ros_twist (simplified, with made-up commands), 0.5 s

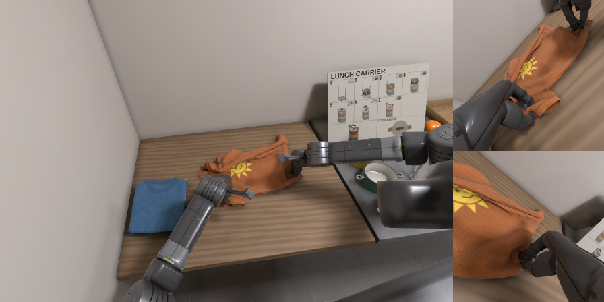R 579 -216 17, 0 0 -100, 97 -24 0, 0, tips 15 38 125, 24 51 126, 7 52 126, -10 43 56, -22 42 51. L 552 67 17, 5 -2 -100, -91 42 -6, 6, tips 15 -33 124, 24 -54 126, 7 -54 126, -10 -40 66, -21 -39 60. Base. Camera 25 193 764, 70 -18 -69, -29 -96 -4

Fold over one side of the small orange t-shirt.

right_twist: {linear: {x: 0.000, y: 0.000, z: 0.000}, angular: {x: 0.00, y: 0.00, z: 0.00}}
right_gripper: {position: 0.000}
right_thumb: {thumb_x: 0.000, thumb_y: 0.000, thumb_z: 0.000}
right_index: {index_x: 0.000, index_y: 0.000, index_z: 0.000}
right_middle: {middle_x: 0.000, middle_y: 0.000, middle_z: 0.000}
right_ring: {ring_x: 0.000, ring_y: 0.000, ring_z: 0.000}
right_little: {little_x: 0.000, little_y: 0.000, little_z: 0.000}
left_twist: {linear: {x: 0.000, y: 0.000, z: 0.000}, angular: {x: 0.00, y: 0.00, z: 0.00}}
left_gripper: {position: 0.000}
left_thumb: {thumb_x: 0.001, thumb_y: -0.019, thumb_z: -0.005}
left_index: {index_x: -0.002, index_y: 0.013, index_z: -0.003}
left_middle: {middle_x: -0.001, middle_y: 0.013, middle_z: -0.002}
left_ring: {ring_x: 0.000, ring_y: 0.000, ring_z: -0.002}
left_little: {little_x: 0.000, little_y: 0.000, little_z: 0.000}
cmd_vel: {linear: {x: 0.000, y: 0.000}, angular: {z: 0.000}}
